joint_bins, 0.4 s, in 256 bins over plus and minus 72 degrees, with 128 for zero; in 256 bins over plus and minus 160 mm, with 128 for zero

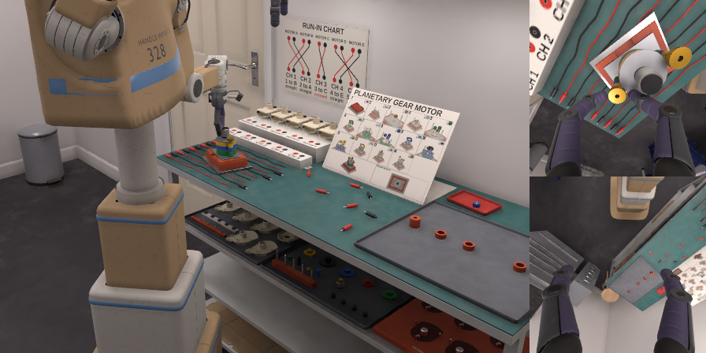R joints 154 -8 -141 68 -74 79 55, 385 -140 638, 0 0 -100, 0 100 0, 126, tips 0 -74 146, 0 74 147. L joints 1 13 76 85 19 -97 -4, 75 639 117, 0 1 -100, 2 -100 -1, 31, tips 0 24 146, 0 -23 147. Torso joints 711. Base. Camera 529 -1328 809, -14 91 -40, 99 14 -1

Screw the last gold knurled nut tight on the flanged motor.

128 128 128 128 128 128 128 255 128 128 128 128 128 128 128 128 128 128 127 128 127 15 128 123 127 128 134 127 128 128 128 128
